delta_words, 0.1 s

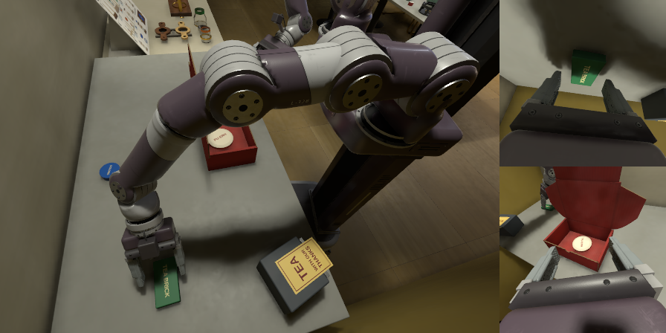R 55 422 670, -63 40 -67, -74 -6 67, 94. L -147 572 102, 17 82 -55, 96 -1 28, 78. Base. Camera 615, 7 81 58, 100 -9 0

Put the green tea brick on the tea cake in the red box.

R right 0 tipaway 0 L right 5 down 18 near 12 tipaway 0 B500500500
